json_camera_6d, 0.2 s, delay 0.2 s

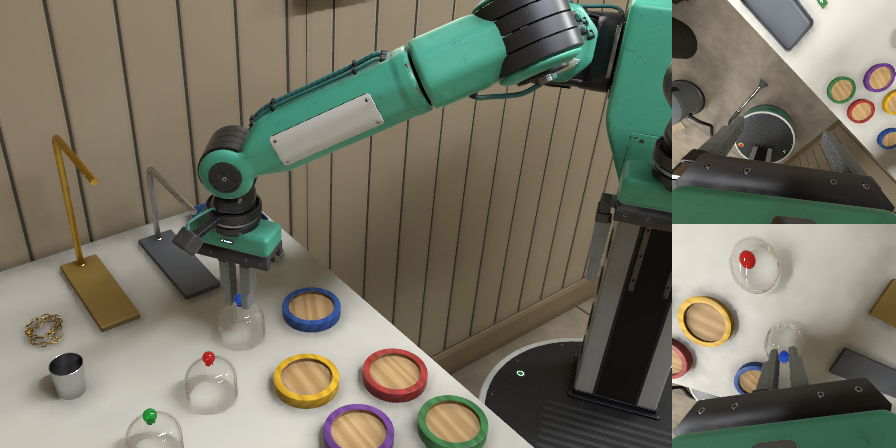R -132 99 1015, -3 84 55, -94 -21 28, 14. L 329 58 766, -1 84 55, -94 -20 29, 110. Camera 710, 2 -84 -55
{"right": {"position": [-0.132, 0.099, 1.015], "rotation": [-0.350, 0.503, -0.790, -0.936, -0.213, 0.280], "gripper": 0.014}, "left": {"position": [0.329, 0.058, 0.766], "rotation": [-0.354, 0.507, -0.786, -0.935, -0.205, 0.289], "gripper": 0.110}}

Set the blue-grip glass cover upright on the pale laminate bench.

{"right": {"position": [-0.132, 0.099, 1.015], "rotation": [-0.350, 0.504, -0.789, -0.936, -0.213, 0.279], "gripper": 0.045}, "left": {"position": [0.329, 0.058, 0.766], "rotation": [-0.354, 0.506, -0.786, -0.935, -0.206, 0.289], "gripper": 0.110}}
